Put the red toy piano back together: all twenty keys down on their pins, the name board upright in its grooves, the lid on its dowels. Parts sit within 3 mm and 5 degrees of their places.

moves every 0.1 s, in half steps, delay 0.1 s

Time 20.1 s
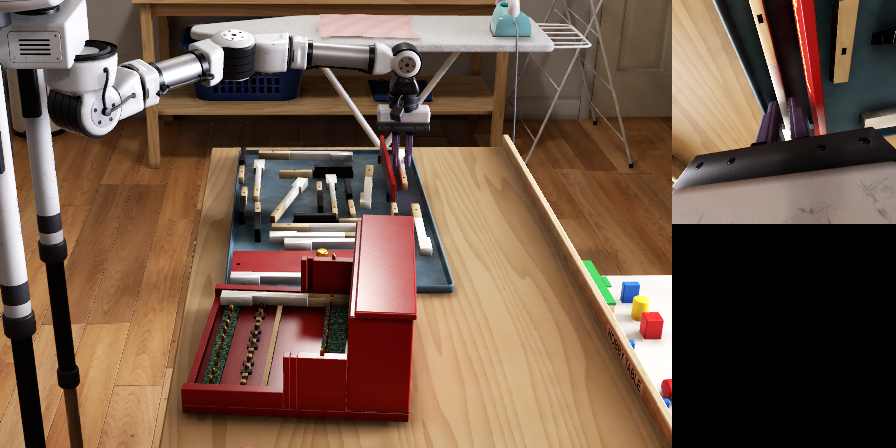C524 R539709799501600501400501501015e449645787

hold
hold
hold
R500500500500500500497
R500500500500500500497
R500500500500500500497
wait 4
R500490500
R500478500
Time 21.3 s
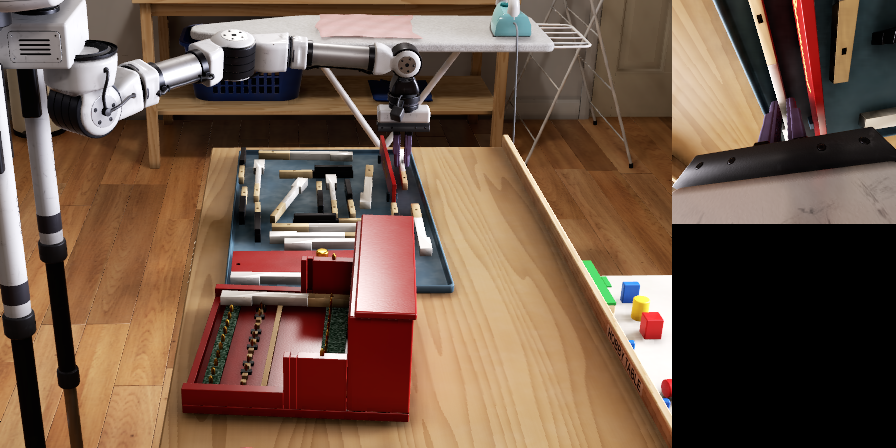C524 R539709799501600501400501500010e449645787

R500456500
R500438500
R500432500
R498438499
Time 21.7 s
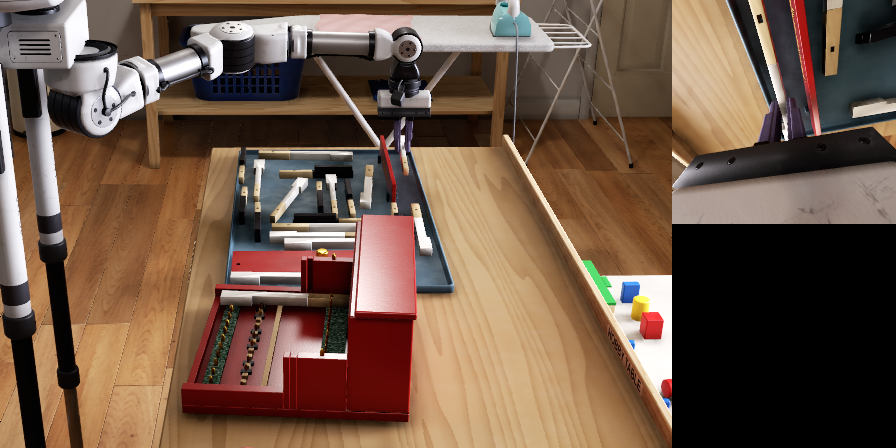C524 R539699799501600501400501500010e449640787

R500456500
R500472500
R500488500
R500496500
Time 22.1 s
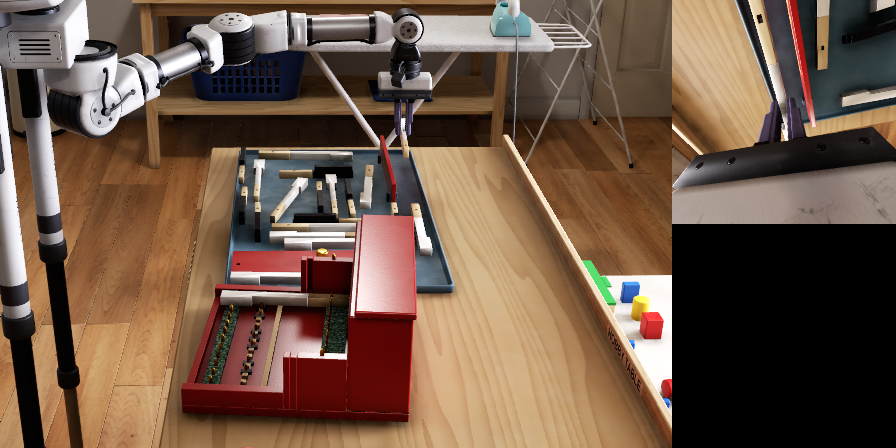C524 R539690799501600501400501500010e449636785

hold
hold
B498497500
B492490500
B484480500
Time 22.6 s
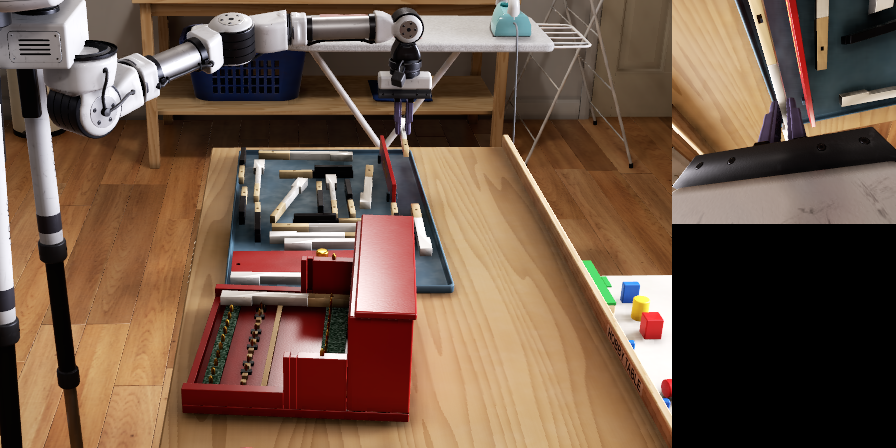C524 R539690798500600500400500500010e449636785

B478472499
B476469499
B479472499
B485480500
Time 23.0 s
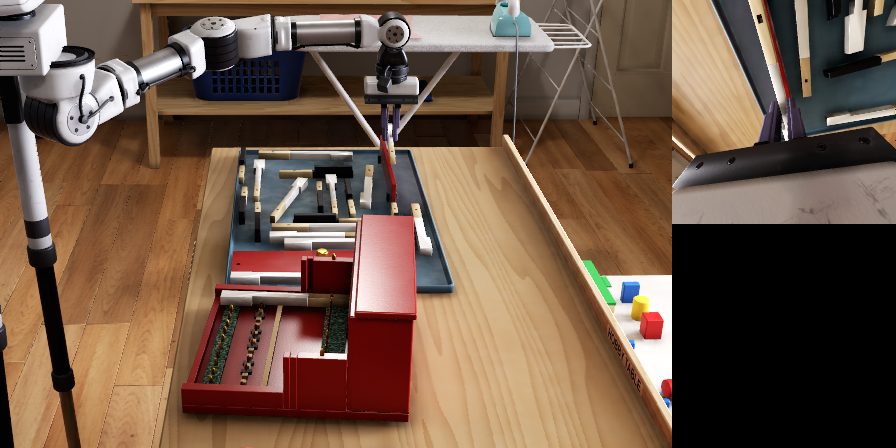C524 R530690786501600501400501501010e442636774

hold
hold
hold
hold
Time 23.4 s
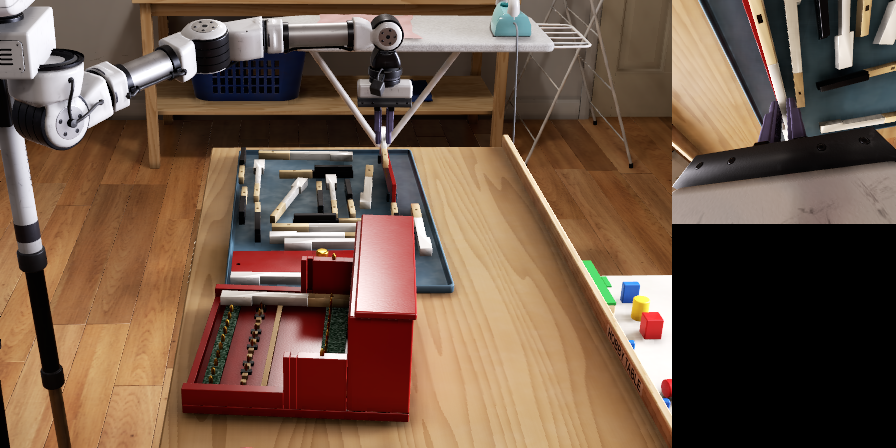C524 R528690782501600501400501501010e438636769

hold
hold
hold
hold
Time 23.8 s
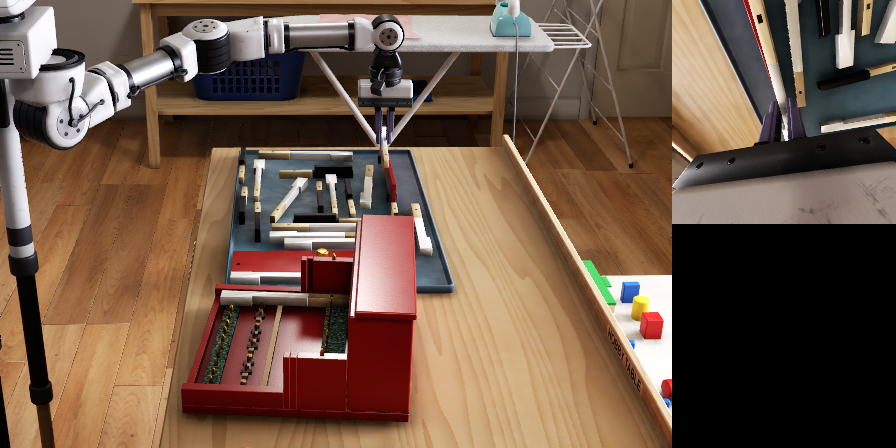C524 R528690782501600501400501501010e438636769

hold
R495498488
R490498472
R480494446
R473490423500504500500
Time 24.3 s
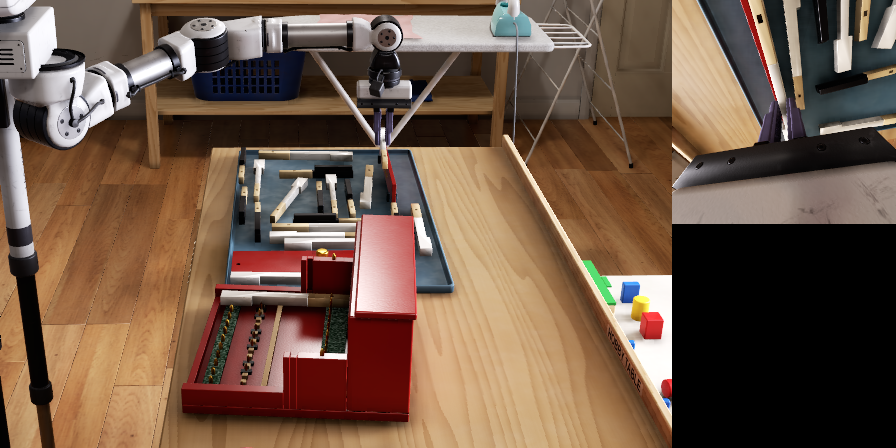C524 R527690780501600501400501500010e436635770

R465488406500516500500
R464490397500534500500
R464490397499554502500
R466492404499570502500
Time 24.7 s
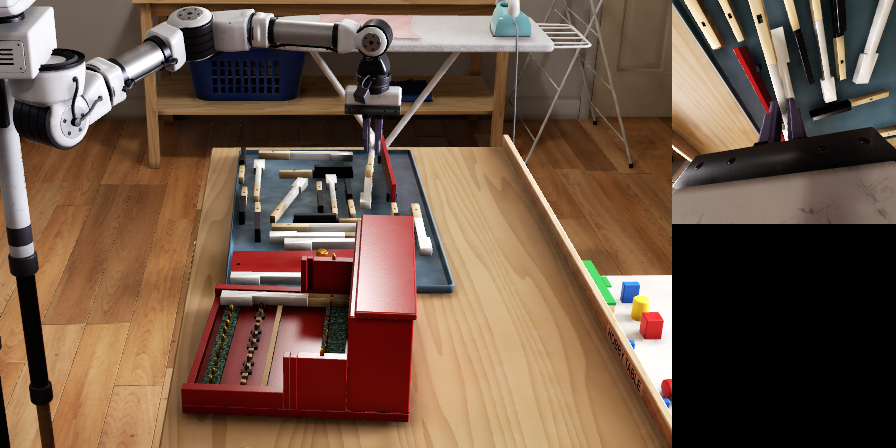C524 R520688761501600501401501513010e430630775

R471492416500576500500
R473492423500578500500
R475492428500578500500
R476494432500578500500
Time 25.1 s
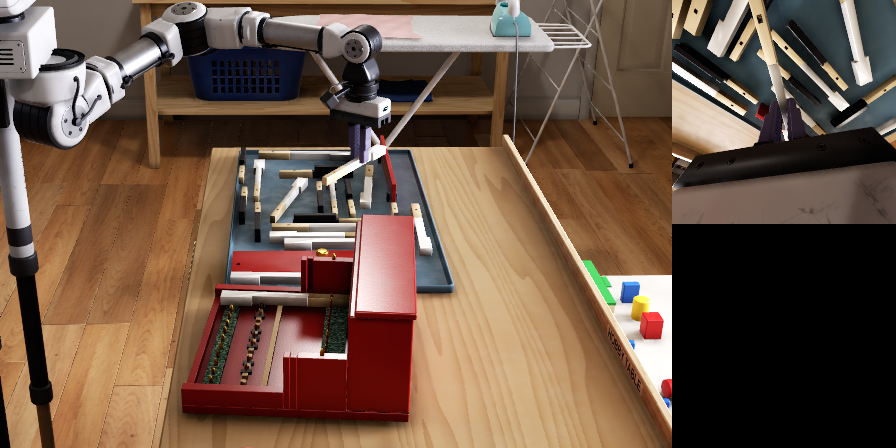C524 R513686743501600501421500561010e428628776

R477494437500576500500
R476494439500576500500
R478494439499576502500
R480496442499578502500
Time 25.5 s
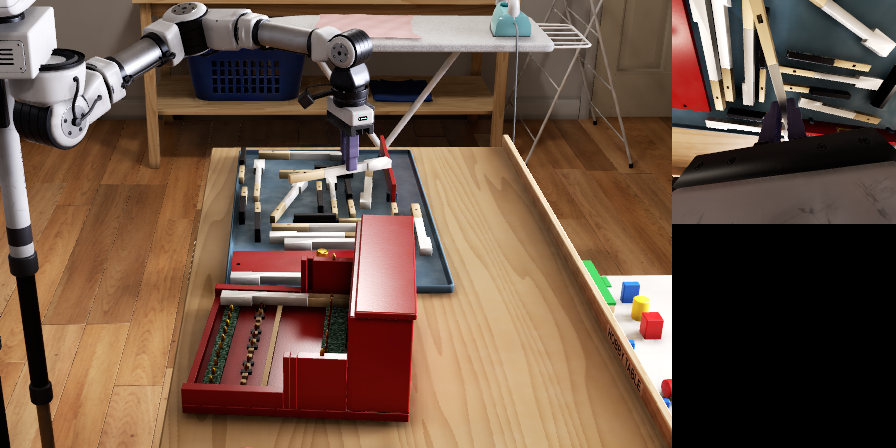C524 R508685729502600501466500594010e429628775

R480496442500578500500
R479494444500576500500
R479494444500576500500
R481494444500576500500
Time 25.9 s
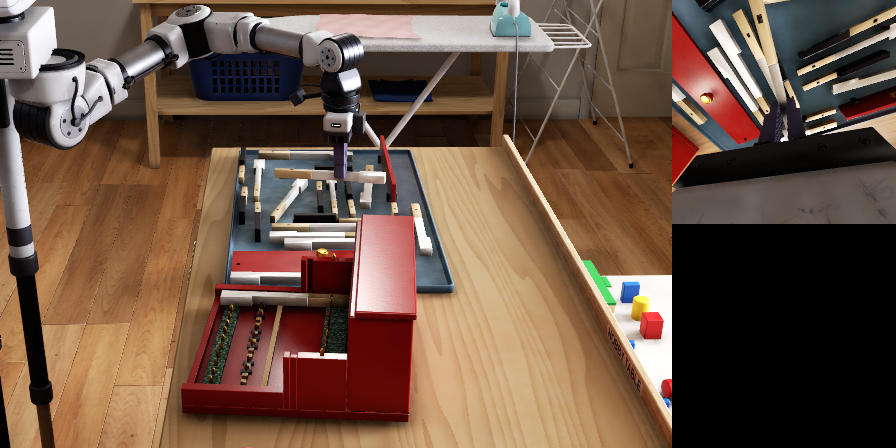C524 R504684717502600501522499598010e432630773

R481496444500578500500
R480496446500578500500
R479494446500576500500
R480494446500576500500
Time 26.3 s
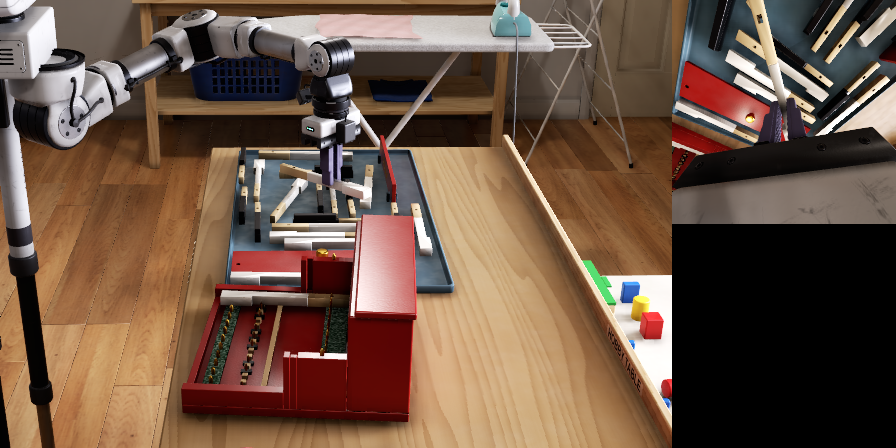C524 R499683705502600500571498571010e435631770

R481496444500578500500
R481496444500578500500
R479494444500576500500
R479494444500576500500
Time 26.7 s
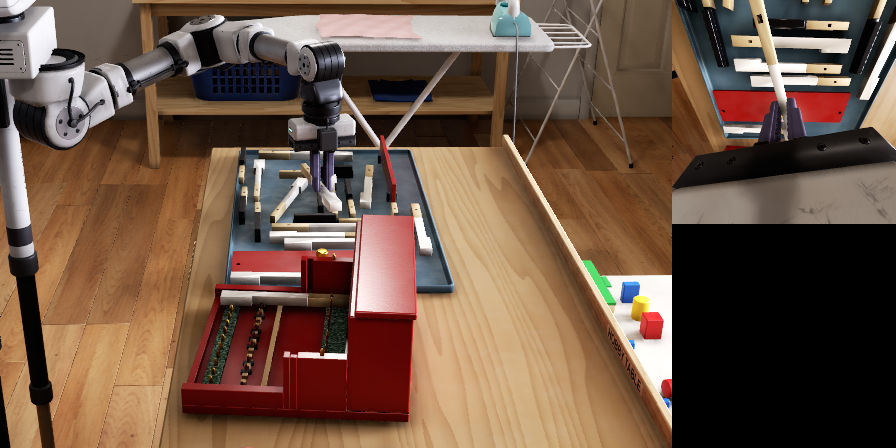C524 R495682694502600500598498522010e440633766

R479494444500576500500
R478496441500578500500
R478496439500578500500
R477494437500576500500
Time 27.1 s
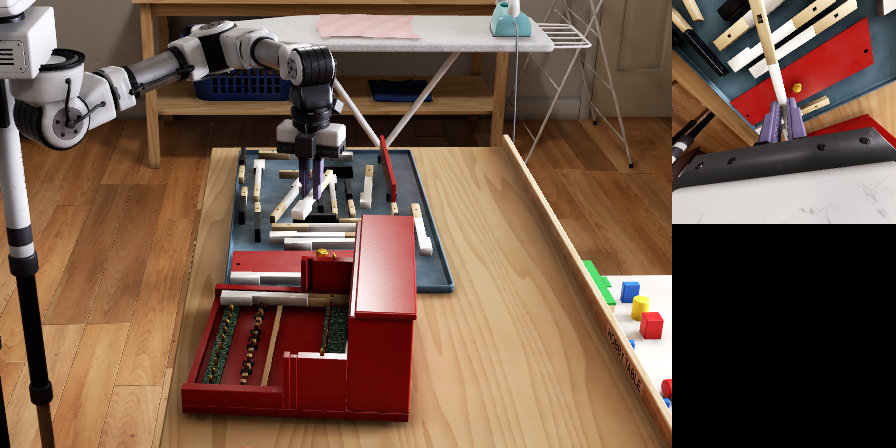C524 R490681682502600499594498466010e445634761

R477494437500576500500
R476494434500578500500
R473494429500578500500
R473492423500576500500
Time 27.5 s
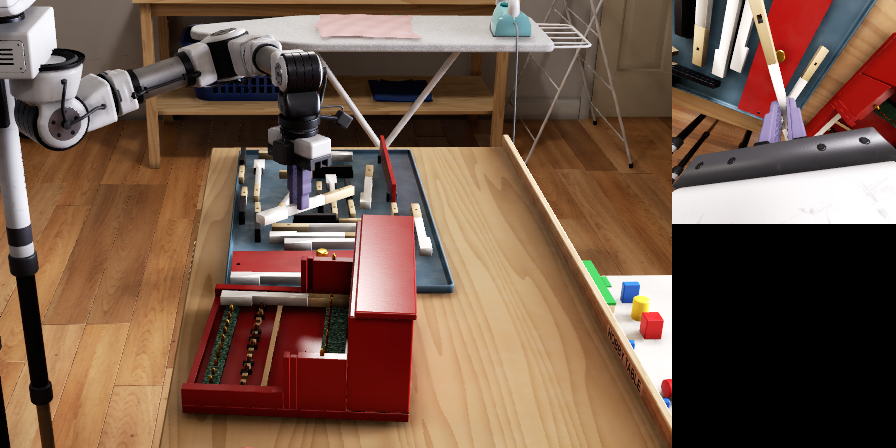C524 R485680669501600499562499421010e451635752

R469492416500576500500e531486432
R467492409500574500500e526472426
R463490399500556500500
R462492395500534500500
